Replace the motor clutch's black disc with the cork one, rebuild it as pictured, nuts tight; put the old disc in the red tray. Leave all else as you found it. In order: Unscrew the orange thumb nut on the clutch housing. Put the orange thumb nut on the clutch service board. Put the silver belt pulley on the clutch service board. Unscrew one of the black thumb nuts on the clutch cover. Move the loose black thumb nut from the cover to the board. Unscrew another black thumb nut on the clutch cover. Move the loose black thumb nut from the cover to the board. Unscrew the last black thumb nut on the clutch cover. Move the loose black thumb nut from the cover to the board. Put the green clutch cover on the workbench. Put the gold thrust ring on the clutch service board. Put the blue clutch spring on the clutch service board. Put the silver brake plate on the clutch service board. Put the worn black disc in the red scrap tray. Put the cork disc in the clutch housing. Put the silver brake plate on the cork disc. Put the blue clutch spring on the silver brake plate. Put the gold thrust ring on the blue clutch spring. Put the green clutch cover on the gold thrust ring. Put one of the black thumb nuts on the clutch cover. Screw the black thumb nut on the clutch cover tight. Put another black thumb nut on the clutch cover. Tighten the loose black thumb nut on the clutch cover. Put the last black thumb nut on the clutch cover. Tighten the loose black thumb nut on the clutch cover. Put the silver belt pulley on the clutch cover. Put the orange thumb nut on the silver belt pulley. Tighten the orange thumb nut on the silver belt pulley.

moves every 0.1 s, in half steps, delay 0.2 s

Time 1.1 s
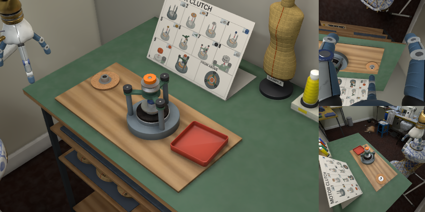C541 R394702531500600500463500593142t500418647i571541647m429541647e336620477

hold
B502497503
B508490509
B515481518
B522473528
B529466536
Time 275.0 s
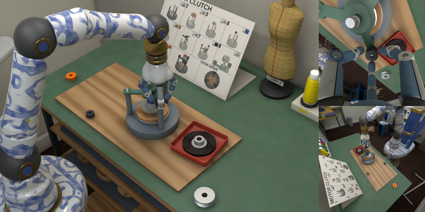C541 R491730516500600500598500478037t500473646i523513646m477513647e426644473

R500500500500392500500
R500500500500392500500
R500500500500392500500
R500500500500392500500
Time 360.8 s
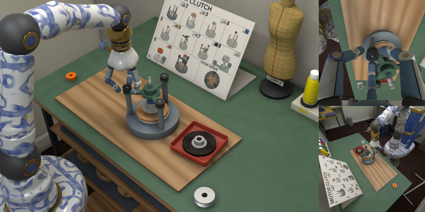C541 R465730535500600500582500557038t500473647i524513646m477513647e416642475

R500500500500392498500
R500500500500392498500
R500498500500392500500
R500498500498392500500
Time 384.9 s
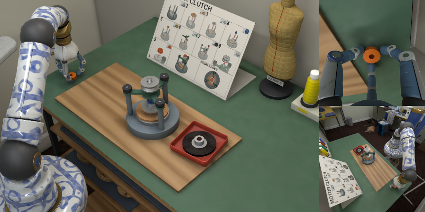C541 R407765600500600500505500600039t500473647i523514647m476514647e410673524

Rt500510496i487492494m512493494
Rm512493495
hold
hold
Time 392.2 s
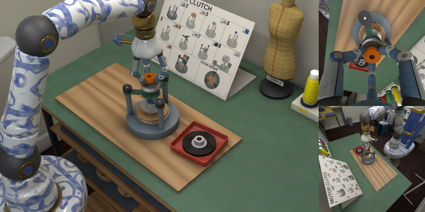C541 R484720533500600500587500550033t500476646i522512646m479512646e425645478

R500500500500606500500
R500500500500606500500
R500500500500606500500
R502500500500606500500
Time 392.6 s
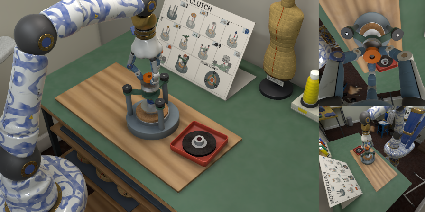C541 R483720533500600500596500472033t500476646i522512646m479512646e424645479

R502500500500606500500
R502500500500606498500
R502498500500606498500
R502498500500606500500
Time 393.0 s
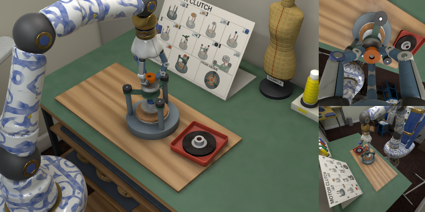C541 R484720533500600500545500411033t500476646i521512646m478512646e422645481

R502500500500606500500t500507498i491496497m508494497
R500500500500604500500t500502499i497498499m503498499
R500498500500598500500t500499500i501500500m499500500
R502500500500560500500t500498500i501500500
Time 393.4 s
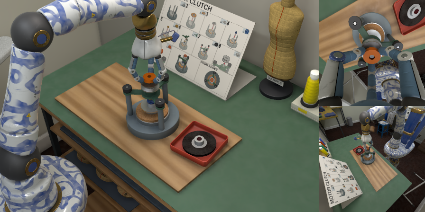C541 R484720533500600500458500409035t500475647i522513646m478513646e421645482

R502500500500510500500t500498500i502501500m499500500
R500500500500454500500t500497500i502501500m498500500
R498500500500412500500t500495500i504502500m496502500
R498498498500396500500i504502500m496503500
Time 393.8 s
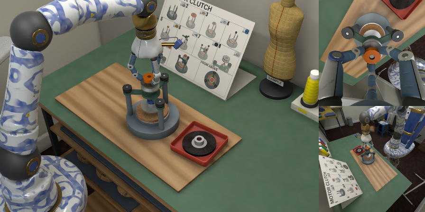C541 R484720533500600500457500410039t500473647i524514647m475513647e421646483

R500498498500392500500t500497500
R500500500500392500500m499501500
R500500500500392500500
R500500500500392500500
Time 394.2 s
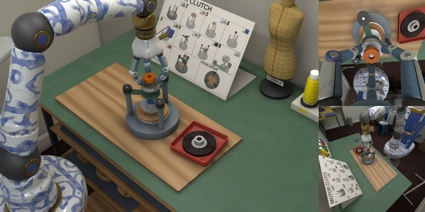C541 R484720533500600500536500407048t500468647i527515647m472516647e422645481

R500500500500392500500
R500500500500392500500
R500498500500392500500
R500498500500392500500
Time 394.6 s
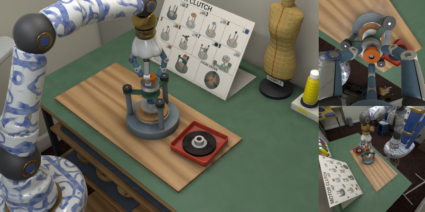C541 R484720533500600500593500464048t500468647i528516647m472516647e423645480

R500500500500392500500
R500500500500392500500
R500500500500394500500
R500500500500392500500
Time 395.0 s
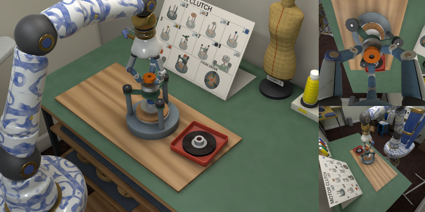C541 R484720533500600500585500553048t500468647i528516647m472516647e425645478

R500500500500392500500
R500500500500392500500
R500500500500392500500
R500500500498392500500
